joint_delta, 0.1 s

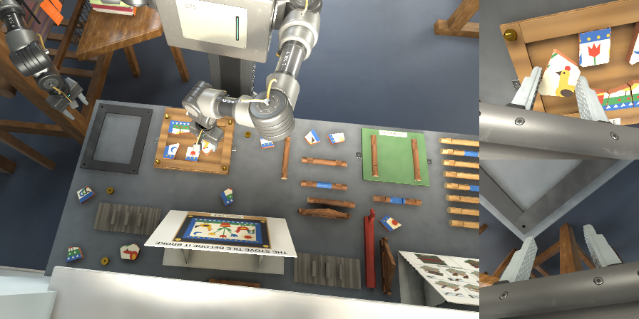R joints 116 71 -130 120 -73 -1 -115, 385 -473 123, 0 0 -100, 94 -34 0, 64. L joints 97 1 -112 115 -69 -7 5, 408 28 93, 8 0 -100, -29 -96 -2, 46. Torso joints 686. Base. Camera 840 232 1179, -34 -7 -94, -21 98 1

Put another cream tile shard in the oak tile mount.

R501500500500499501501500 L490402524447476505738492 T499 B500500500
